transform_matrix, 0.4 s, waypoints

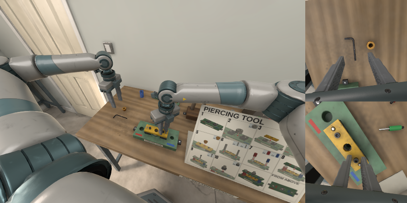R 420 154 934, 0 0 -100, 85 -52 0, 23. L 421 481 990, 0 0 -100, 98 21 0, 60. Base. Head 31 41. Camera 127 47 1419, 64 38 -66, 51 -86 0
right matrix: 0.520 0.854 0.001 0.420 0.854 -0.520 0.000 0.154 0.000 0.001 -1.000 0.934; gripper: 0.023
left matrix: -0.205 0.979 -0.001 0.421 0.979 0.205 0.000 0.481 0.000 -0.001 -1.000 0.990; gripper: 0.060
base: 0.000 0.000 0.000
head: 0.536 0.723

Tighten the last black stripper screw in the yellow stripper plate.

right matrix: 0.536 0.844 0.002 0.420 0.844 -0.536 -0.001 0.154 0.001 0.002 -1.000 0.933; gripper: 0.000
left matrix: -0.206 0.979 0.004 0.421 0.979 0.206 0.006 0.481 0.005 0.005 -1.000 0.990
base: 0.000 0.000 0.001
